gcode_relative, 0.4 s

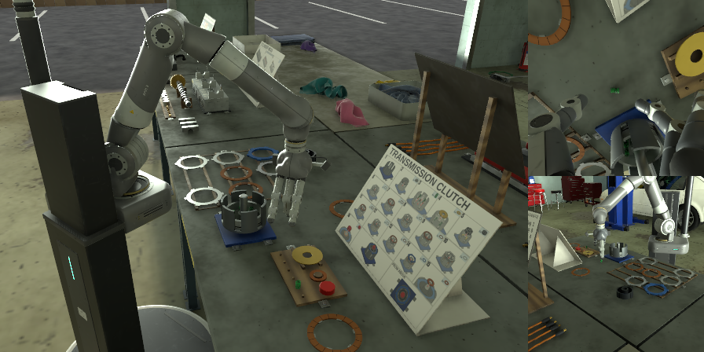R 337 -416 922, -4 -2 -100, -93 -36 4, 82, tips 0 -61 176, 30 125 157, 0 44 174, -30 123 158. Base. Camera -611 -1086 1601, 69 57 -45, 64 -77 0

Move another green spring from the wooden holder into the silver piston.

G91 G1 X0.0 Y0.0 Z0.0 A0.0 B0.0 C0.0 S49.0
M100 (thumb) 0.0 11.5 -5.4
M100 (middle) 0.0 -15.6 -8.6
